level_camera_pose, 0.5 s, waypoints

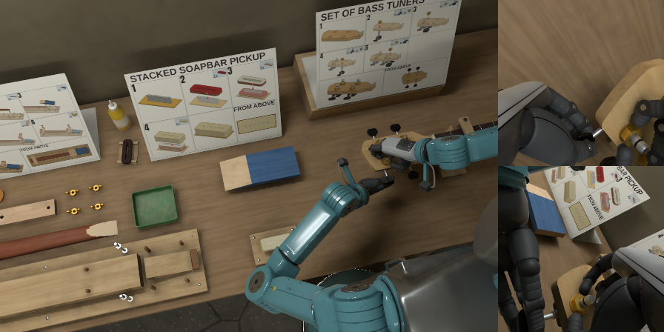R 375 1122 449, 0 100 1, -78 -1 62, 16, tips 16 25 107, 21 68 108, 6 44 65. L 382 1141 402, 92 7 37, 9 -100 -4, 0, tips 16 -39 124, 24 -55 125, 6 -54 125. Base. Camera 1273, 0 93 36, 100 0 0
R594781362500600501422499562016t500500500i500500500m500500500 L595785350592507537509400496000t500500500i500500500m500500500 B500500500

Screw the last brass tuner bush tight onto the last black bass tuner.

R593780363498600499400498491016i499500500m500500502 L595785350592507539509401496000t500487496i498510496m500506497
